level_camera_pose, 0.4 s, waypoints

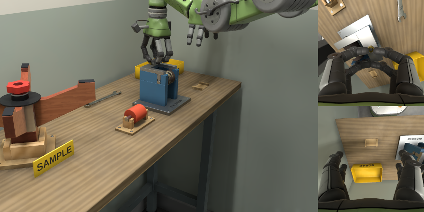R 167 261 1237, 0 100 0, -52 0 -85, 126, tips 18 -74 147, 18 74 147, -18 74 147, -18 -74 147. L 0 318 1098, 0 100 0, -54 0 84, 8, tips 19 11 130, 18 -12 130, -18 -6 130, -18 6 130. Base. Camera 447, 1 39 92, 100 -3 0
R542565559500600500448500415126t500500500i500500500m500500500r500500500 L500579525500600500446500584008t500500500i500500500m500500500r500500500 B500500500

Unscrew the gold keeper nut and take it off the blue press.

L497580526500600499400500505000t500493497i500509496m500507496r500493496
